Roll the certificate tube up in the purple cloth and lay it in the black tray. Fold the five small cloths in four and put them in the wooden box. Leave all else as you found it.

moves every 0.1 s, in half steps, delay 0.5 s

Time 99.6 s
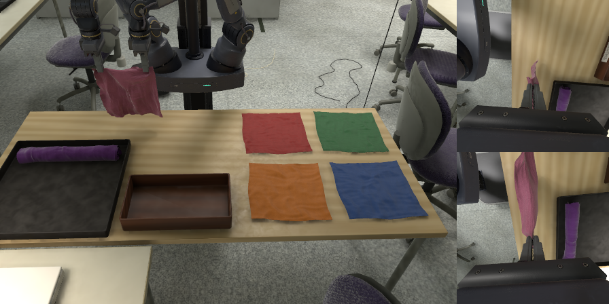C542 R382666543501600500505500400002e379581617 L424666545500600500505500400002e488589587

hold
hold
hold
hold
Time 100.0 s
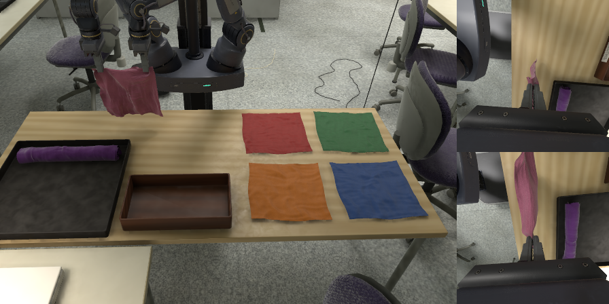C542 R382666543501600500505500400002e379581617 L424666545500600500505500400002e488589587

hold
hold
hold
R519498493 L519498491
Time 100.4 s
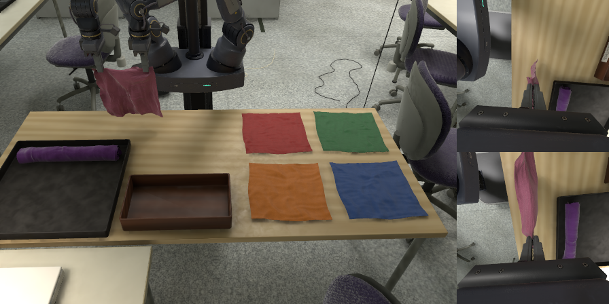C542 R382666543501600500505500400002e379581617 L424666545500600500505500400002e488589587

R537496482 L540496481
R558496470497500501500 L558496470497500501500
R568494465 L567496467
R573494462498500499500 L570494463498500499500
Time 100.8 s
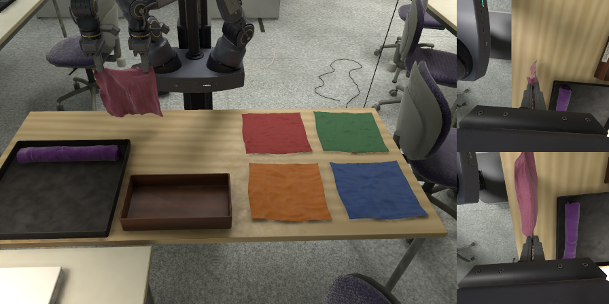C542 R382666543501600500505500400002e379581617 L424666545500600500505500400002e488589587

R571494462498500499500 L571494462
R571496462496500499500 L573494462496500499500
R572494464 L573494462
R573494462496500499500 L573494462496498499500
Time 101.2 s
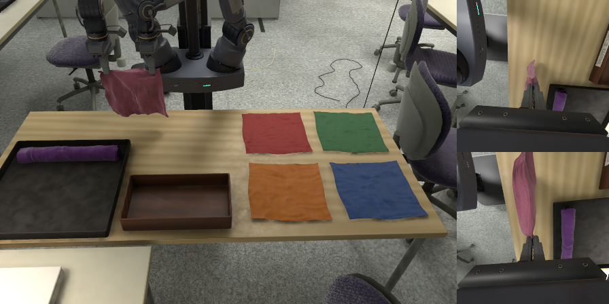C542 R391665538500600499505499400002e378582613 L432665541499600499505499400002e492588587

R571494462 L573496462
R571496462 L571494462498500499500
R571496460496500501500 L571494460
R565496453 L564496455496500499500
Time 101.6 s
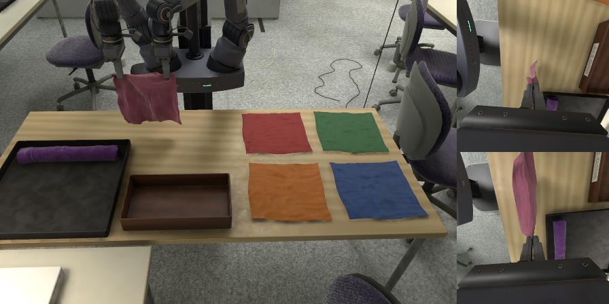C542 R405665530501600498505498400002e378584603 L447665532500600498505498400002e501587587

R558496449494500500500 L558498449494500500500
R550500442494500498500 L550500440494500500500
R545502437492500500500 L546502435494500500500
R543502432492500500500 L543502432492500500500
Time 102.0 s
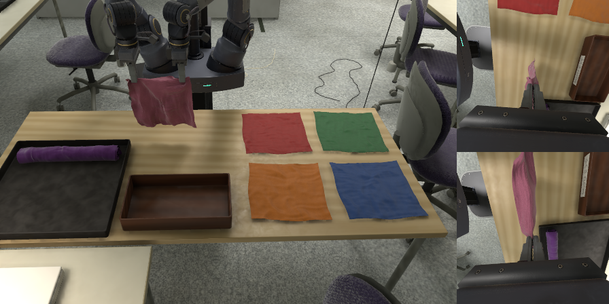C542 R418664523501600497505497400002e381587591 L460664525500600497506497400002e508587586

R543500432492498500500 L543500432492500500500
R543500432494498500500 L542500434492500500500
R542504434494500500500 L542504434
R537514442494500500500 L537514442494500500500
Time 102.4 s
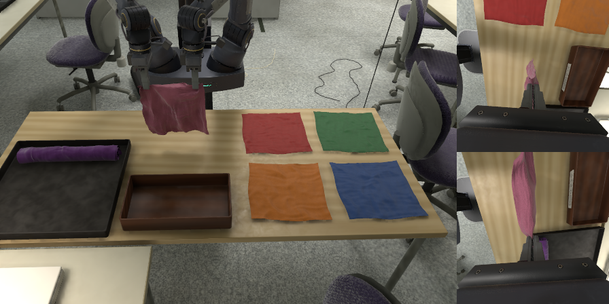C542 R431663512501600493505493400002e387591579 L472664514500600494505494400002e512588583

R526528456494500500500 L528528457494500500500
R515546478 L517544478
R507560498e495522482 L508560496
R500566519 L501566517
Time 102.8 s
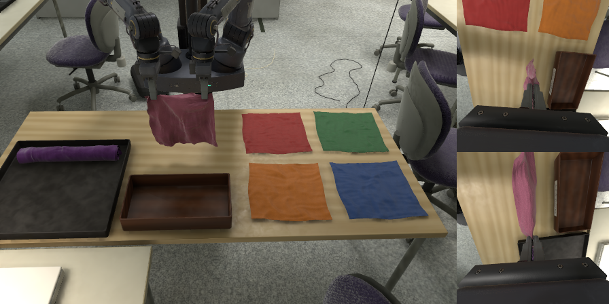C542 R441664495501599489506489401002e395597568 L482664497500599488505488401002e513593577

R499566535501500498500 L499566535501500498500e497496503
R498558547503500499500 L500558548503500499500
R497558556 L497558558504500501500
R497556558502500501500 L497556558
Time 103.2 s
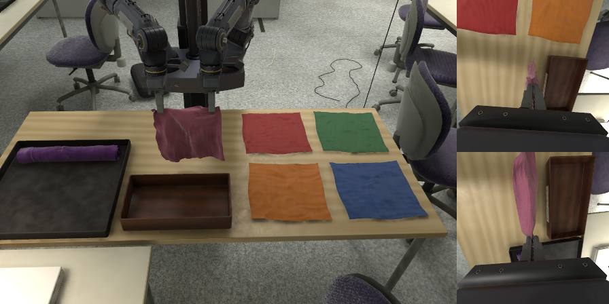C542 R446672487501599486505486401002e401603560 L488672489500599485505485401002e514598571

R497556558504500501500 L497556558502500501500
R497556558 L497556558504500499500
R497556558503500499500 L498556558
R498556560503500499500 L498556560
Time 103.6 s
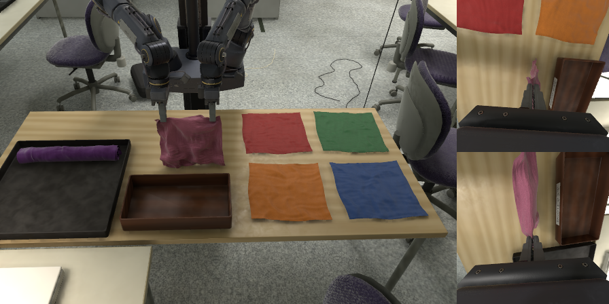C542 R446684493501599486505486401002e398604560 L487684495501599486505486401002e514597572

R496552560504500501500 L498552560502500501500
R497552562504500501500 L497552562504500501500
R499548565504500499500 L497548562504500499500
R497546564504500499500 L497546564504500499500
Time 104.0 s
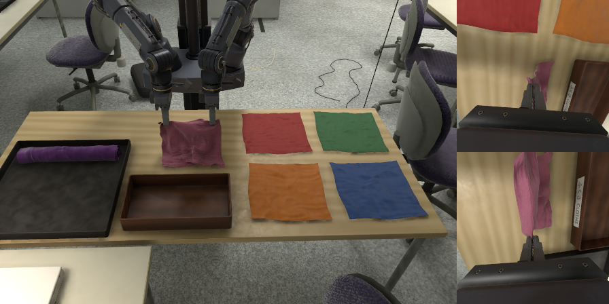C542 R445696505501599488505488401002e396602562 L487696507500599488505488401002e515596574

R495548568 L497548568504500499500
R496546566504500501500 L498546566504500501500
R497544568504500501500 L497546568504500501500
R497540568504500499500 L497542568504500499500
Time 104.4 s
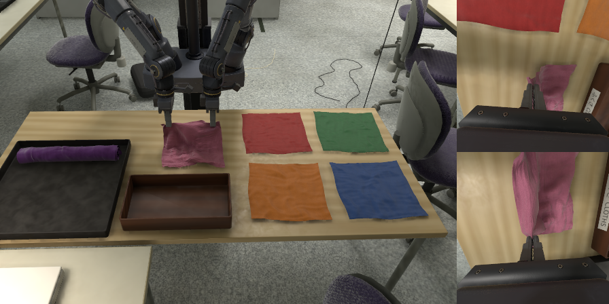C542 R444708517501600491505491401002e396602562 L486708519500600490505490401002e514595574

R497536570506500500500 L497534570506500500500
R496528574506500500500 L496528574506500500500
R497524577506498502500e520500498 L497524577506500500500
R497516564506500502500e515502498 L497518564506500500500
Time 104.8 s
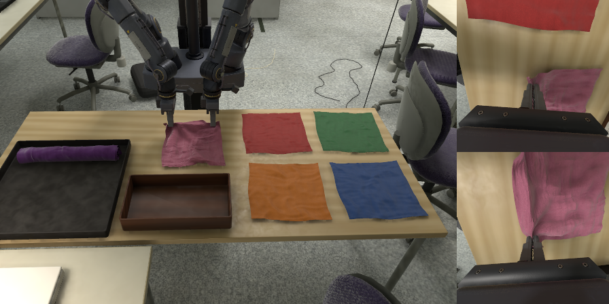C542 R443720532501600494505494400002e398602562 L485720535500600494505494400002e511595574

R498512546 L498512546
R499506523503500499500 L499506523
hold
hold
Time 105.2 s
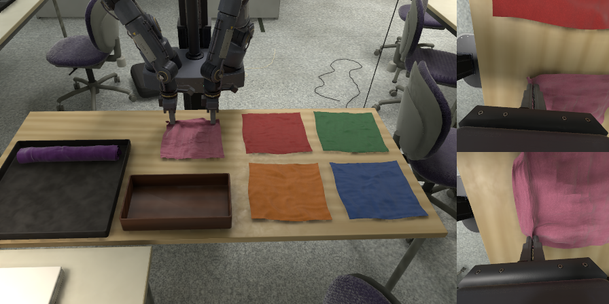C542 R443727547501600497505497400002e403601561 L484727550500600498505498400002e505596573

hold
L501498503
hold
hold
